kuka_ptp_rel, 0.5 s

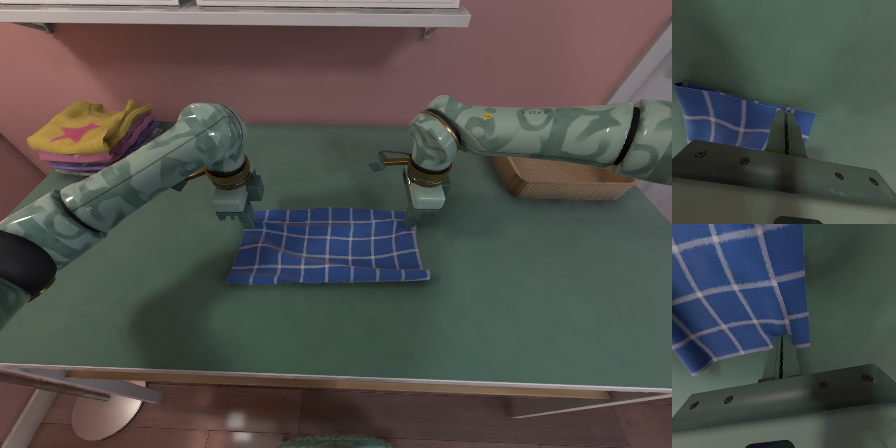R joints 102 31 -106 91 -116 88 -55, 539 -153 17, 0 1 -100, 100 -1 0, 1. L joints 70 32 -61 94 109 -128 8, 534 176 18, 1 0 -100, 100 1 1, 2. Torso joints 251. Base. Head 0 52. Camera 179 0 459, 62 0 -78, 0 -100 0

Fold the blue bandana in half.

R: PTP_REL {A1 -0.26, A2 -0.08, A3 -0.05, A4 -0.18, A5 -0.09, A6 -0.24, A7 0.05}
R: GRIP(0.0)
L: PTP_REL {A1 -0.36, A2 -0.15, A3 0.08, A4 -0.27, A5 -0.60, A6 0.34, A7 -0.44}
L: GRIP(0.0)
